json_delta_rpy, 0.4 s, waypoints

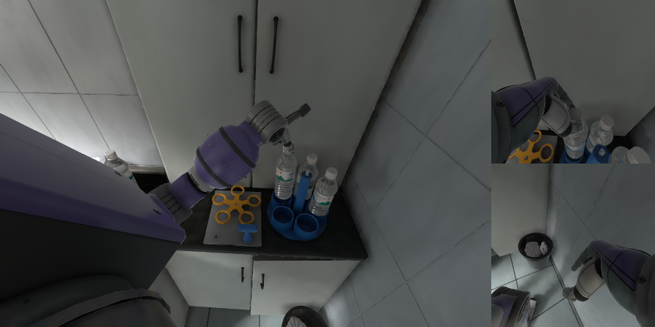R 116 -227 605, -14 24 -96, 95 -25 -20, 25, tips 15 19 125, 15 75 126, 7 44 74, -10 40 66. L 538 279 1091, 47 -31 -83, -56 -83 0, 14, tips 15 -25 124, 15 -63 125, 7 -45 63, -10 -43 56. Base. Head 40 40. Camera 67 55 1445, 59 49 -64, 64 -77 0

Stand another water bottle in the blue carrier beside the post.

{"right": {"position": {"x": -0.2, "y": -0.1, "z": 0.0}, "grip": 0.25, "thumb": {"thumb_x": 0.1, "thumb_y": 0.2, "thumb_z": 0.2}, "index": {"index_x": 0.0, "index_y": -0.1, "index_z": 0.0}, "middle": {"middle_x": 0.0, "middle_y": 0.1, "middle_z": 0.2}, "ring": {"ring_x": 0.0, "ring_y": 0.0, "ring_z": -0.8}}, "left": {"position": {"x": 3.8, "y": -3.8, "z": -12.4}, "rotation": {"roll": -0.1, "pitch": -0.2, "yaw": -0.1}, "grip": 0.00, "thumb": {"thumb_x": 4.8, "thumb_y": -35.5, "thumb_z": -14.5}, "index": {"index_x": 6.6, "index_y": 33.0, "index_z": -16.7}, "middle": {"middle_x": -0.1, "middle_y": 0.5, "middle_z": 0.3}, "ring": {"ring_x": 0.0, "ring_y": 0.4, "ring_z": 0.3}}, "base": {"forward": -0.2, "left": -0.1, "turn_left": 0.0}}
